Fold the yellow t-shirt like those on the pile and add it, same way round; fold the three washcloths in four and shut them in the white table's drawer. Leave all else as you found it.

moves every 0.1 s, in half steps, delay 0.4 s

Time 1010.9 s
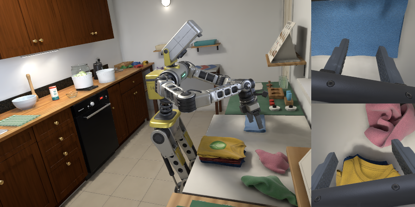C518 R605633518527596496509493401088e521585501 L631656597514599505440512421045e601611661

R503500473502510506500 L498512477501486504500
R502500476502510506507 L498512477501488504500
R503500478502508506500 L498514477499488504500
R503500478502508506500 L499512479499490503500
R502500487 L500506487501494502500
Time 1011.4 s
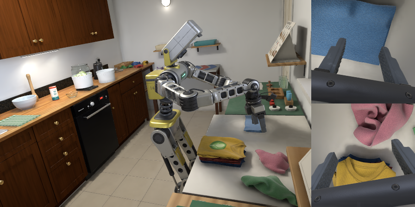C518 R606632508519598498496498400088e524585502 L630661588507600507454509411054e598610651

R501500496
hold
hold
hold
hold
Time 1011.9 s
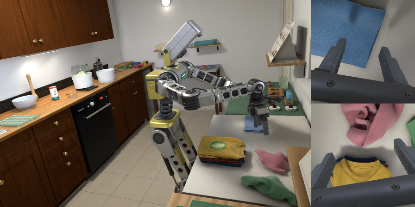C518 R607632503514599498489500401095e527584503 L630664583503600508463509407054e595609643

L498518501
L498534501499502498500
L497540499
L497536499500502500500
L497522499
hold
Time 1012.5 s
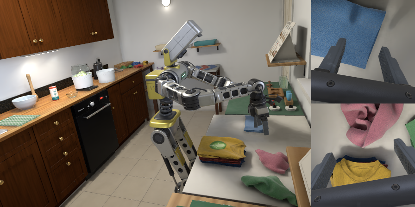C518 R607632502514599498489500401095e527584503 L630665583503600508463509407054e595609643

hold
hold
L501502502
L501506502
L500508500
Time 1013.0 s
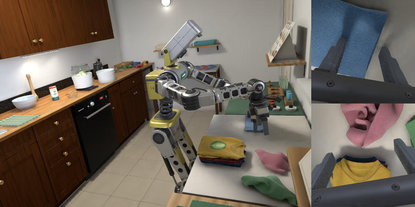C518 R607632502514599498489500401095e527584503 L629672583503600508462509408054e593612642

L500510500
L500510500
L500508500
L501508502
hold
hold
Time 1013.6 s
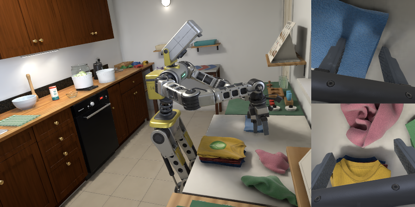C518 R607632502514599498489500401095e527584503 L629674583503600508462509408054e593612642

hold
L501508502500500500497
L501508504
L502508506502500499494
L503506508
L503506508502500499496
L503508509504500499500
L502508510504500499495
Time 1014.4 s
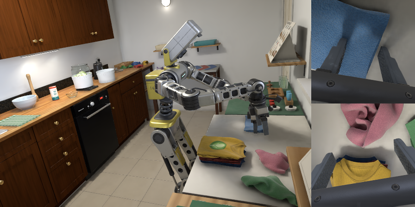C518 R607632503514599498489500401095e527584503 L629674583504600508462509408051e593612641

L502508512504500501500
L503508509504500501496
L504510511506498498500
L503508509508498497495
L504508511508500497500
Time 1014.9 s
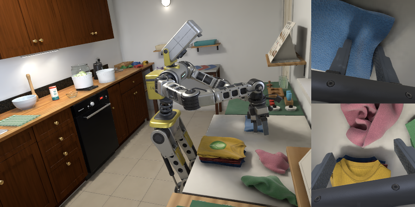C518 R607632502514599498489500401095e527584503 L630674584506599511462512408036e593612642

L504508511508500497495
L505510513508500497500
L504508511506500500495
L505510513504498501500
L505508513502498499494
